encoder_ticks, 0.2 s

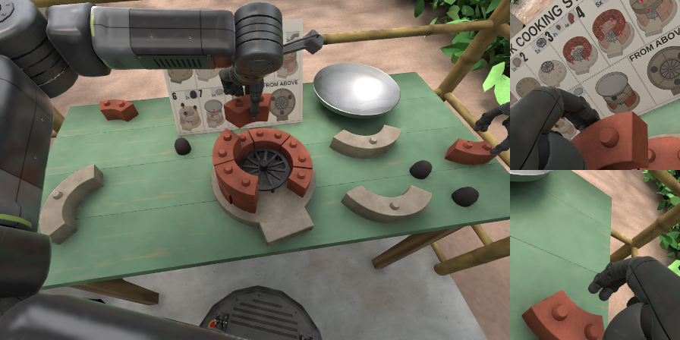R joints 92 59 -99 59 98 -44 -6, 619 -492 884, 0 0 -100, 100 7 0, 64, tips 15 7 124, 24 86 126, 6 86 125, -10 40 66, -21 39 60. L joints 104 29 -96 104 63 -97 104, 520 116 982, -1 0 -100, -86 -51 0, 41, tips 15 -18 124, 24 -73 125, 6 -74 125, -10 -43 56, -22 -41 51. Torso joints 263. Base. Head 11 52. Camera 100 11 1341, 56 13 -82, 20 -98 -2
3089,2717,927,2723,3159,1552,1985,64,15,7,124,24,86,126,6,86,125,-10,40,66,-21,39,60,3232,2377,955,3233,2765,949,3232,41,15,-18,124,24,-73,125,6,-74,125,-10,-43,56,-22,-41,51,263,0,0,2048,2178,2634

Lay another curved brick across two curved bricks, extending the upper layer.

3089,2717,927,2724,3159,1552,1984,64,15,7,124,24,86,126,6,86,125,-10,40,66,-22,40,59,3226,2368,952,3227,2762,944,3245,26,17,-51,114,22,-56,121,5,-57,120,-10,-43,56,-21,-42,52,263,0,0,2048,2178,2634
